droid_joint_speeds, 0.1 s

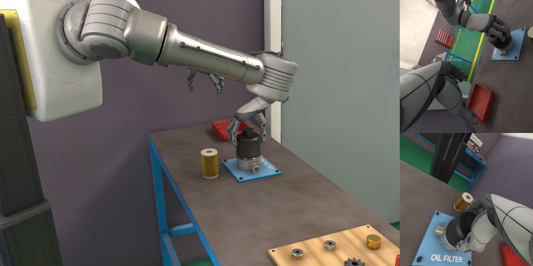R joints 55 43 -59 80 105 -85 -94, 600 -196 107, 1 1 -100, -70 72 0, 75, tips 11 5 134, 25 95 135, 7 98 135, -11 94 132. L joints 107 40 -138 101 -6 -17 102, 678 65 232, 34 18 -92, -47 88 0, 94, tips 10 4 134, 25 -106 136, 6 -107 135, -11 -107 131. Torso joints 797. Base. Camera -409 -979 624, 66 66 -35, 69 -72 -6

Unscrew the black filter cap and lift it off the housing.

[0.26, -0.36, -0.28, -0.31, -0.27, -0.78, -1.36, 0.42, 0.000, 0.000, 0.000, 0.000, 0.000, 0.000, 0.000, 0.000, 0.000, 0.000, 0.000, 0.000, 0.01, 0.00, 0.00, 0.01, 0.00, -0.01, 0.00, 0.09, 0.000, 0.000, 0.000, 0.000, 0.000, 0.000, 0.000, 0.000, 0.000, 0.000, 0.000, 0.000, 0.000, 0.000, 0.000, 0.00]
